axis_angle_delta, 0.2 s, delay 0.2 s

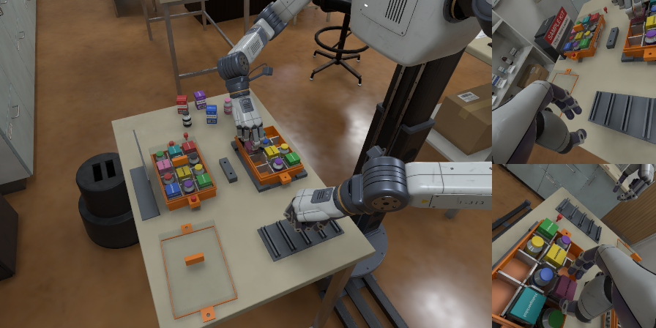R 426 -89 82, 1 2 -100, 5 100 2, 39, tips 15 19 124, 24 74 125, 7 74 126, -10 40 64, -22 40 56. L 472 276 153, 0 0 -100, -68 74 0, 23, tips 15 -28 124, 24 -66 126, 6 -66 125, -10 -41 66, -21 -39 59. Base. Camera 770 579 761, -30 -62 -72, -90 43 0

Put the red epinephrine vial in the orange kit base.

right position: -3.3 -8.3 2.0; rotation: -0.01 -0.03 1.00 4.0; thumb: 0.0 0.0 0.0; index: 0.0 0.0 0.0; middle: 0.0 0.0 0.0; ring: 0.0 0.0 0.2; little: 0.1 -0.1 0.3
left position: 0.0 0.0 0.0; gripper: 2.3; thumb: 0.0 0.0 0.0; index: 0.0 0.0 0.0; middle: 0.0 0.0 0.0; ring: 0.0 0.0 0.0; little: 0.0 0.0 -0.1
base: 0.0 0.0 0.0
